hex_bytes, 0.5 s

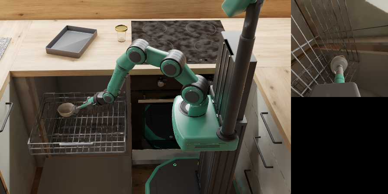R -369 1250 1456, -76 59 27, -55 -81 22, 40. Camera 1373, 1 62 78, 100 -1 0

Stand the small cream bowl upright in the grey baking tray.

6178CFB327E37688F0000
